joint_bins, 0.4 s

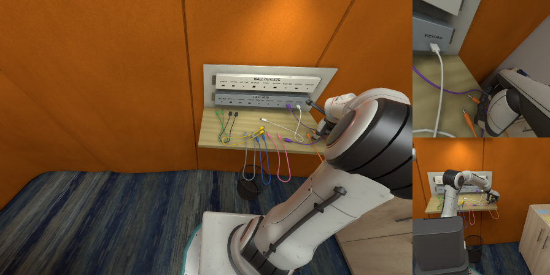R joints 36 11 106 -38 34 39, 547 -400 876, 5 -1 -100, 47 -88 3, 0, tips 25 56 153, 26 77 155, 9 62 91, -14 59 81, -31 59 73. Torso joints 353. Base. Camera 20 160 1418, 67 4 -74, 7 -100 0

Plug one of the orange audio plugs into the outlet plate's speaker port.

123 121 123 110 152 161 0 127 125 129 128 130 129 128 129 127 128 129 127 128 128 128 128 128 128 128
